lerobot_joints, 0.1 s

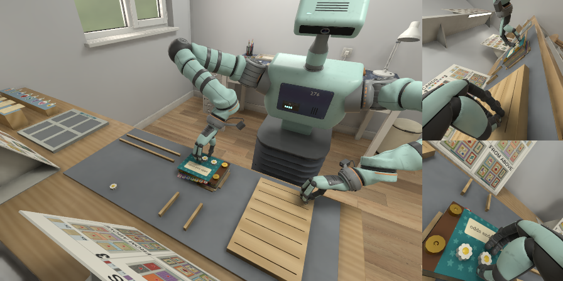R joints 114 81 -104 135 -151 90 -97, 481 -240 879, 0 0 -100, 92 -38 0, 24, tips 12 21 104, 20 58 105, 5 58 105. L joints -66 143 60 121 140 14 -50, 480 97 858, 24 -34 -91, -51 76 -41, 0, tips 12 -36 99, 20 -40 103, 3 -36 103. Torso joints 150. Base. Camera 957 35 1345, -72 -38 -58, -48 88 2
{"right_j1.pos": 114.1, "right_j2.pos": 80.8, "right_j3.pos": -104.4, "right_j4.pos": 135.3, "right_j5.pos": -151.0, "right_j6.pos": 90.3, "right_j7.pos": -97.2, "right_grip.pos": 30, "right_thumb_x.pos": 12.4, "right_thumb_y.pos": 20.7, "right_thumb_z.pos": 104.2, "right_index_x.pos": 19.9, "right_index_y.pos": 57.9, "right_index_z.pos": 105.1, "right_middle_x.pos": 5.4, "right_middle_y.pos": 57.6, "right_middle_z.pos": 104.9, "left_j1.pos": -65.5, "left_j2.pos": 143.1, "left_j3.pos": 60.2, "left_j4.pos": 120.7, "left_j5.pos": 139.8, "left_j6.pos": 14.4, "left_j7.pos": -50.1, "left_grip.pos": 0, "left_thumb_x.pos": 11.9, "left_thumb_y.pos": -36.0, "left_thumb_z.pos": 99.5, "left_index_x.pos": 20.4, "left_index_y.pos": -39.9, "left_index_z.pos": 102.6, "left_middle_x.pos": 2.9, "left_middle_y.pos": -36.1, "left_middle_z.pos": 103.4, "t1.pos": 150.3, "forward.pos": 0.0, "left.pos": 0.0, "turn_left.pos": 0.0}

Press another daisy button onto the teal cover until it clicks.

{"right_j1.pos": 113.5, "right_j2.pos": 80.5, "right_j3.pos": -104.6, "right_j4.pos": 135.0, "right_j5.pos": -151.6, "right_j6.pos": 90.0, "right_j7.pos": -96.8, "right_grip.pos": 30, "right_thumb_x.pos": 12.6, "right_thumb_y.pos": 21.0, "right_thumb_z.pos": 104.3, "right_index_x.pos": 19.9, "right_index_y.pos": 57.2, "right_index_z.pos": 105.0, "right_middle_x.pos": 5.4, "right_middle_y.pos": 57.3, "right_middle_z.pos": 105.0, "left_j1.pos": -66.5, "left_j2.pos": 143.5, "left_j3.pos": 60.7, "left_j4.pos": 120.2, "left_j5.pos": 139.3, "left_j6.pos": 14.2, "left_j7.pos": -49.9, "left_grip.pos": 0, "left_thumb_x.pos": 8.9, "left_thumb_y.pos": -33.4, "left_thumb_z.pos": 99.9, "left_index_x.pos": 19.8, "left_index_y.pos": -38.4, "left_index_z.pos": 102.5, "left_middle_x.pos": 0.9, "left_middle_y.pos": -40.8, "left_middle_z.pos": 106.7, "t1.pos": 150.0, "forward.pos": 0.0, "left.pos": 0.0, "turn_left.pos": 0.0}
